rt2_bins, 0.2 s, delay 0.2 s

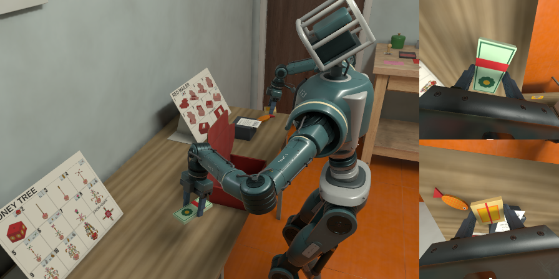R 362 -495 912, 20 6 -98, -33 94 -1, 59. L 403 386 925, 10 20 -98, -92 39 -1, 60. Base. Camera -60 1284 1763, 35 -80 -49, -92 -38 -3

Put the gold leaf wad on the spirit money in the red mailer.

0 128 128 128 128 128 128 128 118 84 127 128 128 92 127 128 128 128
